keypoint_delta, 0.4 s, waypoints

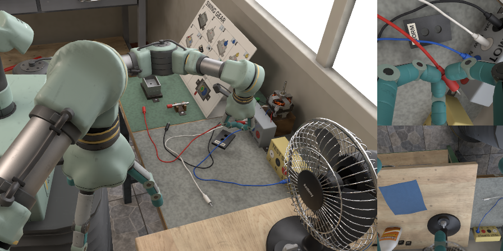R -95 485 368, -1 100 0, 24 0 97, 142, tips 0 -82 147, 71 41 147, -71 41 147. L 206 786 943, 6 95 29, 15 -30 94, 3, tips 0 15 132, 6 -4 132, -4 -5 133. Camera 881, 4 65 76, 100 -7 0

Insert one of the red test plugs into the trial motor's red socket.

R500500500 L540544508483487531477503494t500478482i472516465m527518465
